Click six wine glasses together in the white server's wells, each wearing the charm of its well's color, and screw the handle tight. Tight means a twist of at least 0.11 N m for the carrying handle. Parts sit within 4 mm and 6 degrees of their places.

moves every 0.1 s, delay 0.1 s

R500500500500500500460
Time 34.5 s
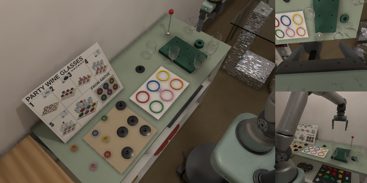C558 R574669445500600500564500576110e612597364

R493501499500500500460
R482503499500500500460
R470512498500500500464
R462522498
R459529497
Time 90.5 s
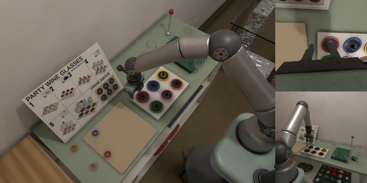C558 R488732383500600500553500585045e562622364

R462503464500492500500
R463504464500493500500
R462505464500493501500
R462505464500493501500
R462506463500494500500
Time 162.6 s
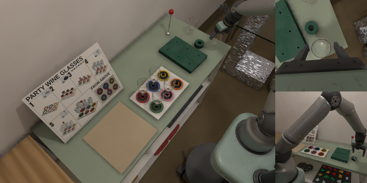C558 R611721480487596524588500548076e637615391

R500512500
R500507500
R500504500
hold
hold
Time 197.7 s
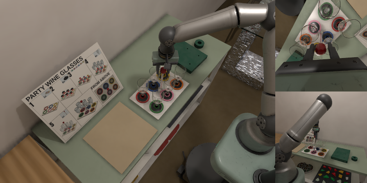C558 R525704400500600500400500494040e610616393

hold
hold
R499500500500504501500
R499500500500522501500e498495495
R499500500500541500500
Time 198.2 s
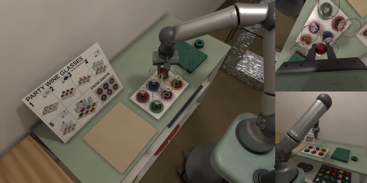C558 R525704400500600500400500501029e610616392

R499500500500549500500
R499500500500550500500
R499500500500550500500e492489483
R499500500501551500500
R499500500500551500500
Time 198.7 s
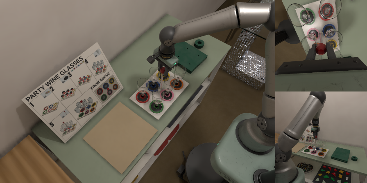C558 R525704400500600500441500580029e606609384

R499500500500551500500
R499500500500551500500e491493486
R499500500500551500500
R499500500500551500500
R499500500500551500500
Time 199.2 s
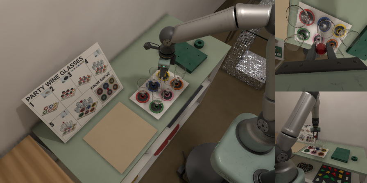C558 R525704400500600500533500594029e602605375

R499500501500550500500
R499500501500550500500e493497491
R499500501500551500500
R499500501500551500500
R499500500500551500500
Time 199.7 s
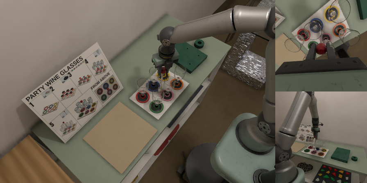C558 R525704400500600500597500526029e598602368

R499500501500551500500
R499500501500551500500
R499500501500550500500e495499493
R499500501500550500500
R499500501500550500500
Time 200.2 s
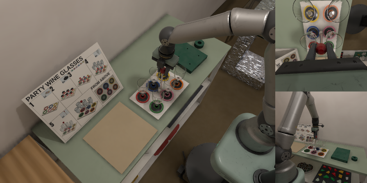C558 R525704400500600500576500435029e594601362

R499500500500550500500
R500500500500548500500
R500500500500536500500
R500500500500521500511
R500500500500510500500
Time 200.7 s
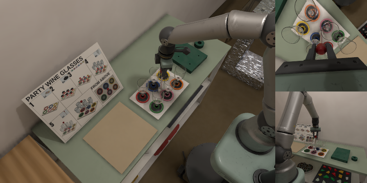C558 R525705400500600500505500400029e591600358

hold
hold
R500500500500496500500
R500500500500478500500e504501507
R500500500500458500500
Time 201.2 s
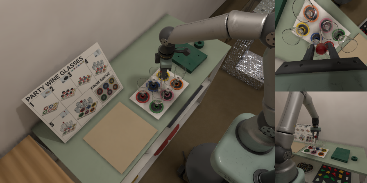C558 R525704400500600500506500400040e590600357

R500500501500450500500
R500500500500449500500
R500500500500449500500
R500500500500449500500
R500501500500449500500e507503512
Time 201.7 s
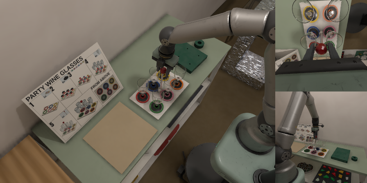C558 R525704400500600500585500448040e594601362

R500501500500449500500
R500500500500448500500
R500499500500448500500
R500500500500449500500e507504513
R500501500500449499500
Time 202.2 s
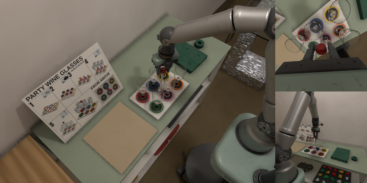C558 R525704400500600500590500544040e597602367

R500500500500449499500
R500500500500449500500
R500500500500449500500e509506515
R500500500500449500500
R500500500500449500500
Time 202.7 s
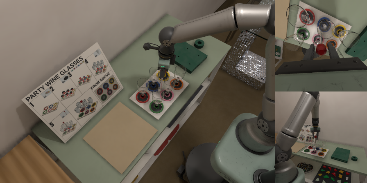C558 R525704400500600500512500599040e601605375

R500500500500449500500
R500501500500449500500e509511519
R500501500500449500500
R500500500500449500500
R500500499500449500500
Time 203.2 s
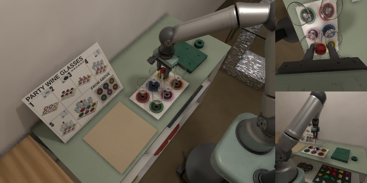C558 R525705400500600500423500564040e606610384

R500500500500449500500e508516519
R500500500500453500500
R500500500500471500500
hold
R500500500500499500500
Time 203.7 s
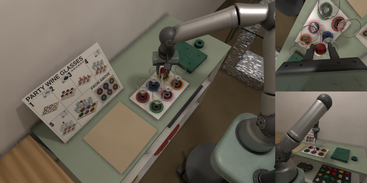C558 R525704400500600500400500494040e610616393

hold
R500500500500500500485
hold
hold
hold
R499500500500504500500
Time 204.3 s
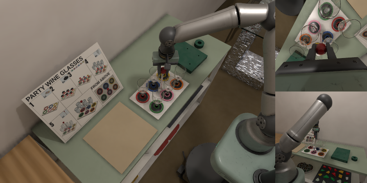C558 R525704400500600500400500493029e610616393

R499500500500522500500
R499500500500541500500
R499500500500549500500e492488485
R499500500500550500500
R499500500500550500500
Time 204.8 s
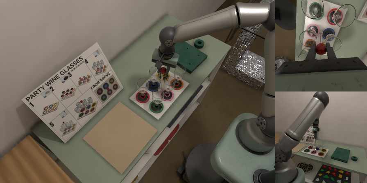C558 R525705400500600500410500544029e608612388

R499500500500551500500
R499500500500551500500
R499500500500551500500e491492486
R499500500500551500500
R499500500500550500500
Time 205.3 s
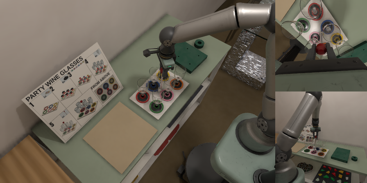C558 R525705400500600500486500599029e603606378

R499500500500550500500
R499500500500551500500
R499500500500551500500e492497489
R499500500500551500500
R499500501500550500500
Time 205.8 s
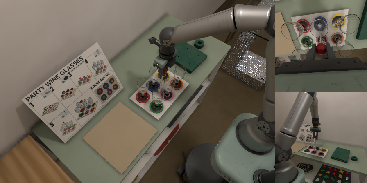C558 R525705400500600500573500568029e599603370

R499500500500550500500
R499500501500551500500
R499500501500551500500
R499500501500550500500e495499493
R499500500500550500500
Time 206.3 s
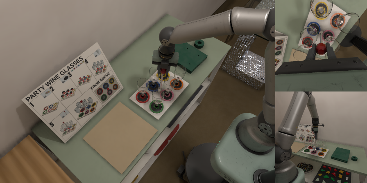C558 R525705400500600500597500477029e595601364

R499500500500550500500
R499500500500550500500
R499500501500550500500
R500500500500547500500
R500500500500535500500
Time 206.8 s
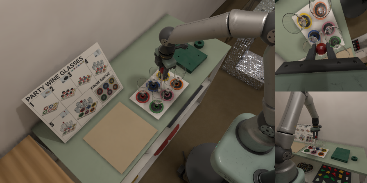C558 R525705400500600500536500407029e592600359

R499500500500521500511
R499500500500510500500
R500500500500499500500
R501500500500478500500e504500507
R501500500500458500500
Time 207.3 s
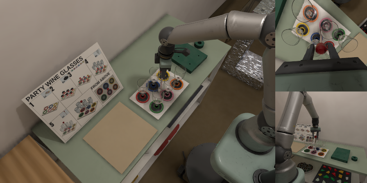C558 R525705400500600500502500400040e590600357

R501501501500450500500
R500500500500449500500
R500500500500449500500
R500500500500449500500e507503511
R500500500500449499500
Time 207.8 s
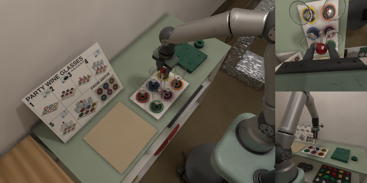C558 R525705400500600500580500440040e593600362

R500500501500449500500
R499500500500449500500
R500500500500449500500
R500500500500449500500e508504514
R500501500500449500500
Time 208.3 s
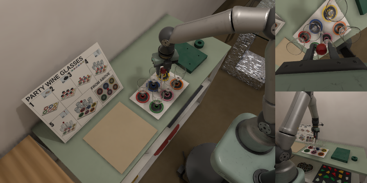C558 R525705400500600500594500534040e597602367

R500501500500449500500
R500500499500448500500
R501500500500449500500
R500500500500449500500e509508516
R500500500500449499500
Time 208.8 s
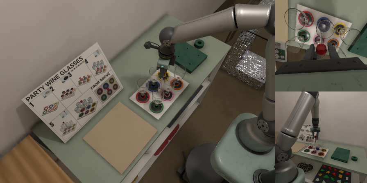C558 R525705400499600500522500598040e601604374

R500500501500449500500
R500500500500449500500
R500500500500449500500e509511519
R499500500500449500500
R500501500500449500500
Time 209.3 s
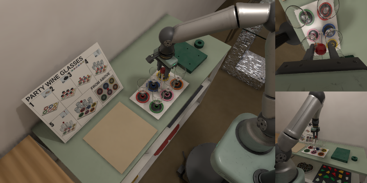C558 R525705400500600500430500571040e606610384

R500500499500449500500
R500500500500453500500e508515518
R500500500500471500500
R500500500500490500500
hold
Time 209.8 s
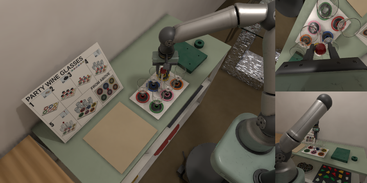C558 R525705400500600500400500495040e610617393

hold
R500501500500501500485
hold
R499500500
hold
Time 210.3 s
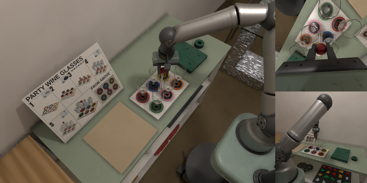C558 R525705400500600500400500494029e610617393

R499500500500504500500
R499500500500522500500
R499500500500541500500
R499500500500549500500
R499500500500551500500e492488483
